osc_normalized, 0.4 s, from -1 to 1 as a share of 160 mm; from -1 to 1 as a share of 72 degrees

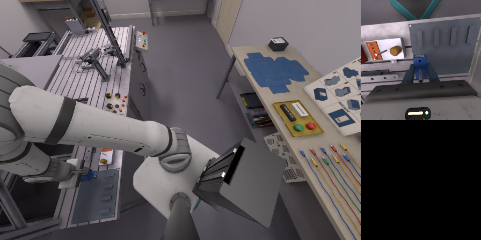R 365 317 81, 0 0 -100, -68 73 0, 31. Base. Camera -39 96 734, 28 -40 -87, -82 -57 0

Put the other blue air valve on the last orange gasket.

[0.247, -0.502, 0.159, 0.000, 0.000, 0.000, 0.99, 0.000, 0.000, 0.000]
